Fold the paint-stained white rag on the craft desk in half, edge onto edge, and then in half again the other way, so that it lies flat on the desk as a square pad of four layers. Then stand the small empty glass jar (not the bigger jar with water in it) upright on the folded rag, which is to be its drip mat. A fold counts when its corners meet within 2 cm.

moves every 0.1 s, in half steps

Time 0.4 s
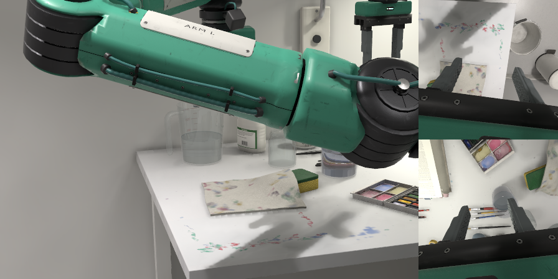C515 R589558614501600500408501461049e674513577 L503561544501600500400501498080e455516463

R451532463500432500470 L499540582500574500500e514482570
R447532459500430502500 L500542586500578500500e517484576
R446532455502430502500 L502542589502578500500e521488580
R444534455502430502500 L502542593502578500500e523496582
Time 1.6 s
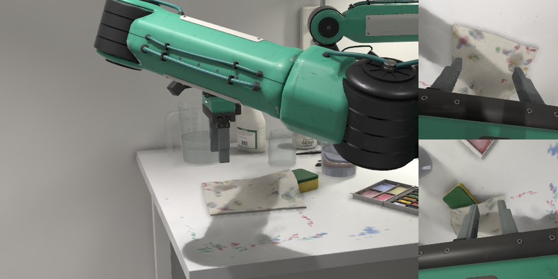C515 R555589591500600500512500401029e649531578 L501601597500600499483501599080e471523510

R491516489 L502522518502512500500
R500500496500498500500 L502500502
hold
hold
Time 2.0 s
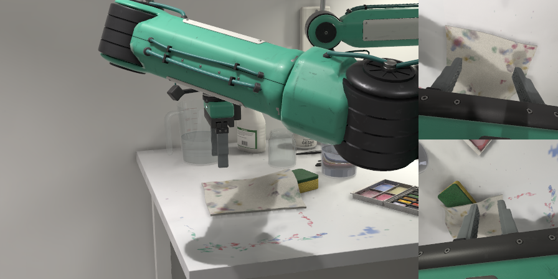C515 R555590590500600500514500401029e647532578 L501602598500600500486500599080e472525512

hold
hold
R504496498 L504496498
hold
hold
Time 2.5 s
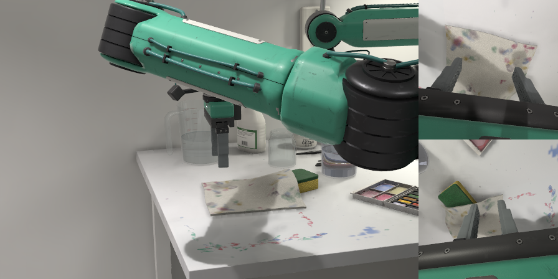C515 R555590590500600500514500401029e647532578 L501602598500600500486500599080e472525512

L502496498
hold
L500504498
L498528500
L496554502
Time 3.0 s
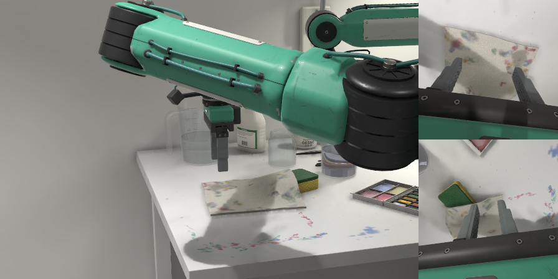C515 R555590590500600500514500401029e647532578 L501606598500600500486500599080e472526513

L496568502
R502498498 L496566502
L496556502
L498542500
